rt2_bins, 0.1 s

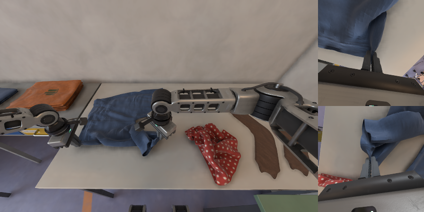R 362 -7 881, 0 0 -100, 75 66 0, 4. L 351 381 830, 0 0 -100, -99 -15 0, 5. Base. Head 0 46. Camera 121 0 1319, 70 0 -72, 0 -100 0

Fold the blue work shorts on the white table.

0 128 128 128 128 128 128 253 128 128 128 128 128 128 250 128 128 128 128 128
